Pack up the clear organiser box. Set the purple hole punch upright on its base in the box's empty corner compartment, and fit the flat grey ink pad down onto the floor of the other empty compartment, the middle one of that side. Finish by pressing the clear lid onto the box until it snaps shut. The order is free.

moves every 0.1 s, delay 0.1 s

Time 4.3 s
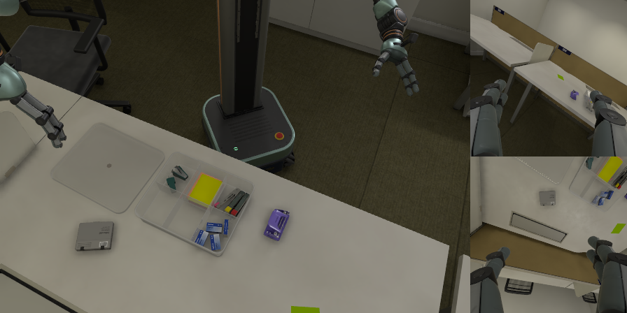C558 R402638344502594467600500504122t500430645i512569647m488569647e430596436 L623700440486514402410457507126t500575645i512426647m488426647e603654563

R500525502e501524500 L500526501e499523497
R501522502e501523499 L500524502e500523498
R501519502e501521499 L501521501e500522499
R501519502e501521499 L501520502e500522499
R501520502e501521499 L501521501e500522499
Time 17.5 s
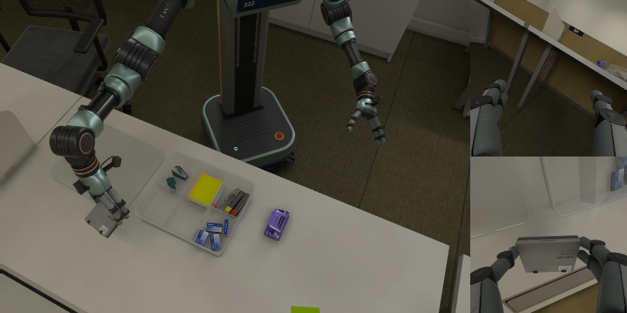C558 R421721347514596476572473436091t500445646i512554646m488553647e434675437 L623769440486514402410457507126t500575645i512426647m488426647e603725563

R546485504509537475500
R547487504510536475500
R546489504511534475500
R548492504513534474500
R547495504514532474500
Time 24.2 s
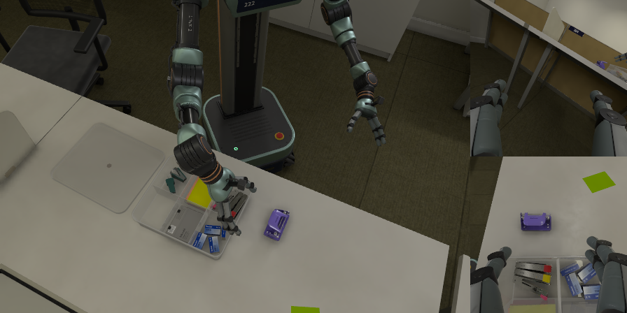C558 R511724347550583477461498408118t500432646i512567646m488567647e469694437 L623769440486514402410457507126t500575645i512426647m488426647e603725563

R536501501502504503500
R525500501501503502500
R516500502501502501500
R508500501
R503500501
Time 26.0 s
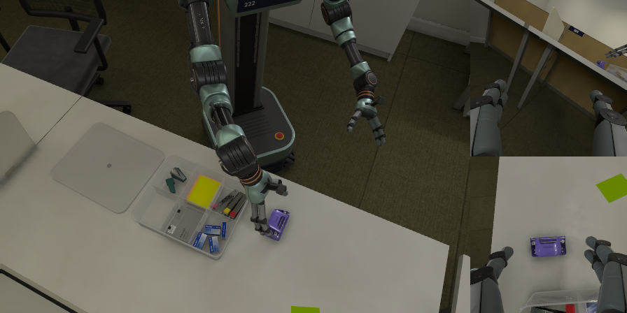C558 R529728347545586477455500411113t500435646i512565647m488565647e483691436 L623769440486514402410457507126t500575645i512426647m488426647e603725563

R505522499t500507501i500494501m500494501
R504525499500499500500t500499500i500499500m500500499
R504525499t500504501i500495501m500496501
R503521498t500498498i500502499m500501499
R503516499t500503500i500498500m500497501
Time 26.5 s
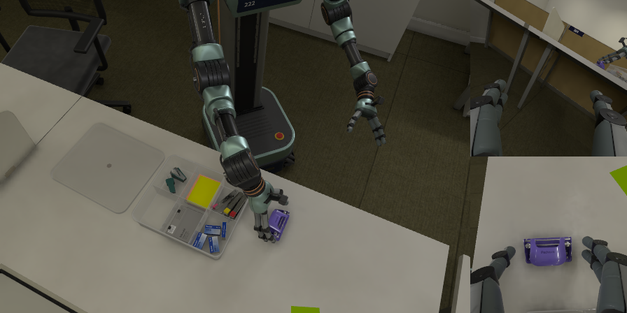C558 R532740346545587479457500410105t500438647i512560648m488561647e485690435 L623769440486514402410457507126t500575645i512426647m488426647e603725563

R502510500t500498498i500502499m500501499
R501504501t500498499
hold
Rt500499500
Ri500501500m500501500
R499499501500499500500t500506500i500496500m500495500
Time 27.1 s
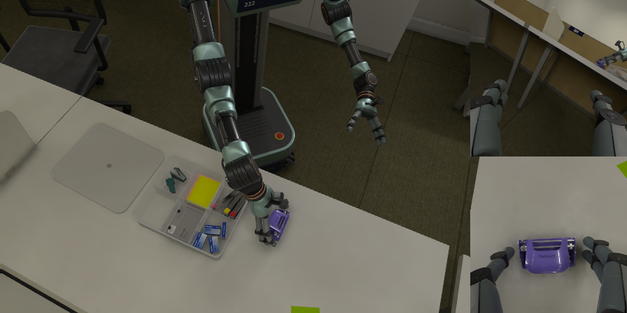C558 R533744345545587478457500410108t500437645i512561647m488561646e486688435 L623769440486514402410457507126t500575645i512426647m488426647e603725563

Rt500513500i500488500m500487500
R499499501
Rt500508500i500488500m500487500
Rt500504500i500490500m500494500
Rt500492500i500495500m500499500
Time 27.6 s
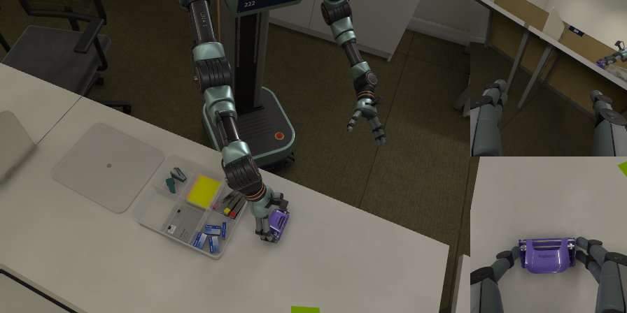C558 R532744345545587479458500409083t500449645i512548647m488549646e486688435 L623769440486514402410457507126t500575645i512426647m488426647e603725563

Rt500494500i500500499m500499500
Rt500503501i500497500m500495501
Rt500515500i500489500m500487500
Rt500520499i500485499m500484499
Rm500485499
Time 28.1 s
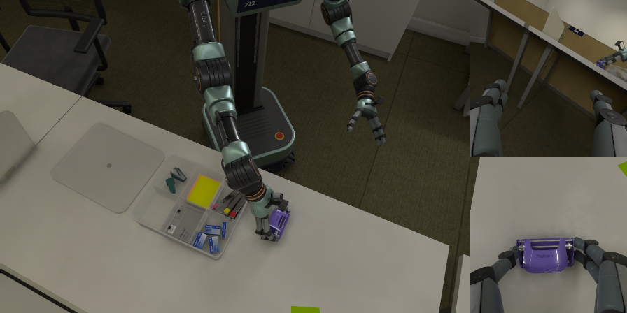C558 R532744345545587479458500409080t500448646i512543647m488545647e486688435 L623769440486514402410457507126t500575645i512426647m488426647e603725563

Rt500518499i500486499m500484499
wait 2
R500492501
R500485503
R502484514
R504488526
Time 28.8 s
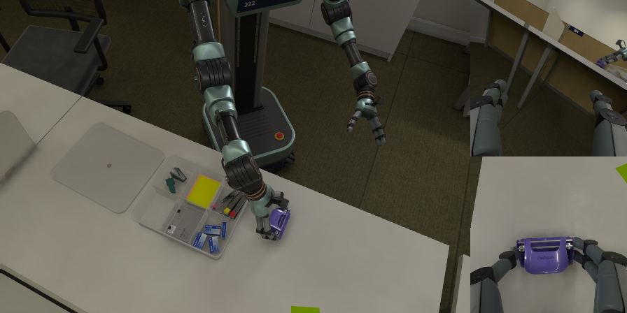C558 R533741346545587479457500410078t500448645i512543647m488543647e486691436 L623769440485514402410457507126t500575645i512426647m488426647e603725563

R506493535
R507495538
R506500536
R506504532
R504507520
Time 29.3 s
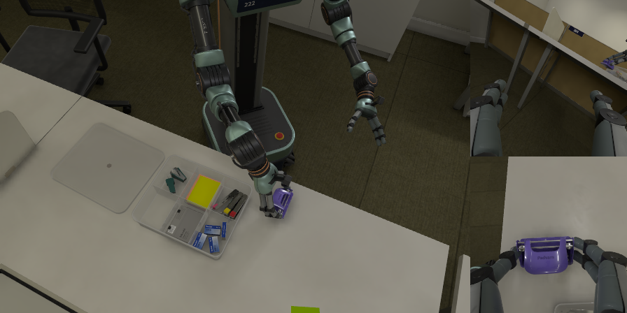C558 R536739361545587479457500410078t500448645i512543647m488543647e486706448 L623769440485514402410457507126t500575645i512426647m488426647e603725563

R501510508
R500508501
R499507501
R499503501
R499502501
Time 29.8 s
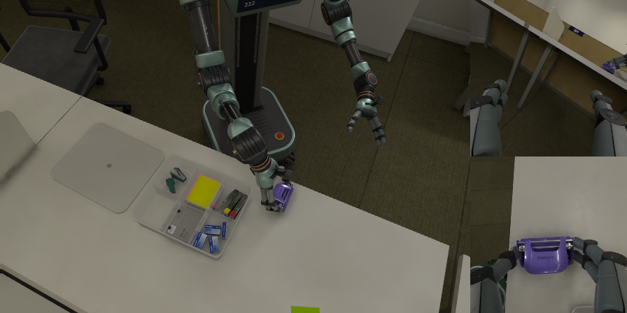C558 R537744366545587479458500409078t500448645i512543647m488543647e486710452 L623769440485514402410457507126t500575645i512426647m488426647e603725563

hold
hold
R499499500500500500500
hold
hold
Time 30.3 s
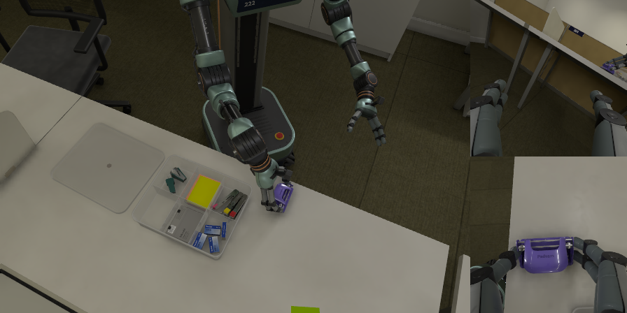C558 R537744366544587478458499409078t500448645i512543647m488543647e486710453 L623769440486514402410457507126t500575645i512426647m488426647e603725563

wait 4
R499499501
hold
Rt500510500i500492499m500493499
Rt500501500i500499500m500499500
Rt500499500i500501500m500501500
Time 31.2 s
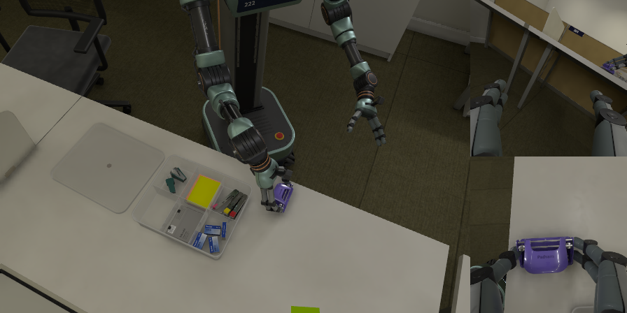C558 R537744366544587478458499409078t500448645i512543647m488543647e486710453 L623769440486514402410457507126t500575645i512426647m488426647e603725563

Rt500498500i500503500m500503500
Rt500497500i500504500m500504500
Rt500494500i500509500m500510500
Rt500491500i500513500m500514500
Rt500495500m500511500
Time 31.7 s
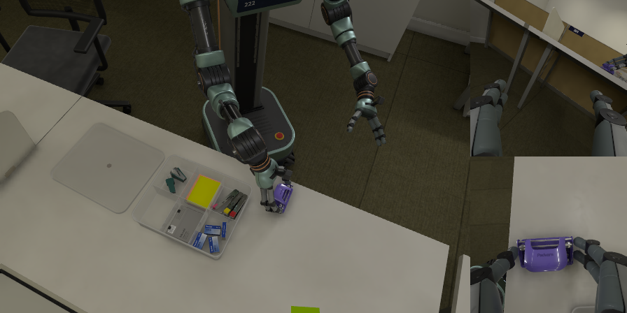C558 R537744366545587479458499409091t500442645i512550647m488550647e486710453 L623769440486514402410457507126t500575645i512426647m488426647e603725563

Rt500499500
hold
hold
hold
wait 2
R500497500 L499497501
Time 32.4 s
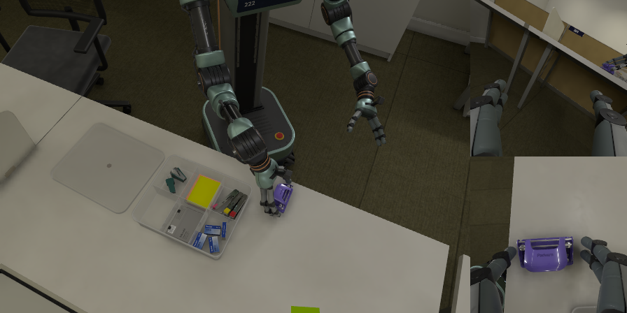C558 R537744366545587479458499409102t500440645i512558647m488559647e486710453 L623769440486514402410457507126t500575645i512426647m488426647e603725563

R500492500e501492499 L499492501e500493499
R500483501e501483500 L500484501e500484499
R499476501e501477500 L500476501e500478499
R499471501e501476499 L499471501e501476501
R499472501e501476499 L499471500e501477501
